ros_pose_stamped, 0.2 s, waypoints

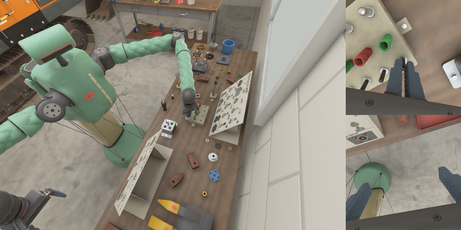R 507 -580 359, 0 0 -100, 0 -100 0, 110. L 745 180 65, 0 0 -100, -67 -74 0, 6. Base. Camera 968 -386 984, -30 48 -83, 90 42 -8
right_pose: {position: {x: 0.5068, y: -0.5798, z: 0.3589}, orientation: {x: -1.000, y: 0.000, z: 0.002, w: 0.002}}
right_gripper: {position: 0.1100}
left_pose: {position: {x: 0.7447, y: 0.1802, z: 0.0649}, orientation: {x: -0.934, y: 0.358, z: 0.001, w: 0.000}}
left_gripper: {position: 0.0063}
base: {forward: 0.0000, left: 0.0000, turn_left: 0.000}

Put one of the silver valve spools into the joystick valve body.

right_pose: {position: {x: 0.5065, y: -0.5798, z: 0.3591}, orientation: {x: -1.000, y: 0.000, z: 0.001, w: 0.001}}
left_pose: {position: {x: 0.7450, y: 0.1801, z: 0.0778}, orientation: {x: -0.934, y: 0.359, z: 0.001, w: 0.000}}
left_gripper: {position: 0.0000}
base: {forward: 0.0000, left: -0.0001, turn_left: 0.000}
